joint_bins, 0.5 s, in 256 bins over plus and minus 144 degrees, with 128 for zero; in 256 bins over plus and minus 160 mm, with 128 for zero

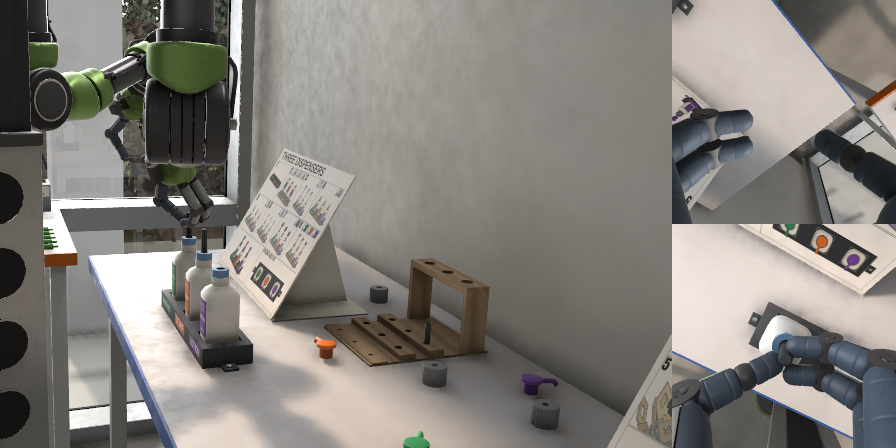R joints -57 -13 108 17 -56 125, 305 104 166, 33 3 -94, 18 -98 3, 0, tips 0 -9 129, 12 11 131, -12 6 129. L joints 18 -7 118 -42 -107 -102, 367 385 242, 0 0 -100, -34 94 0, 45, tips 0 32 130, 12 -31 131, -12 -31 131. Torso joints 817. Base. Camera -479 -1051 464, 69 69 -20, 71 -70 5

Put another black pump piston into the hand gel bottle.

128 128 127 128 129 128 0 128 128 128 128 128 128 128 128 128 128 128 128 128 128 128 91 128 128 128 128 128 128 128 128 128 128 128 128 128
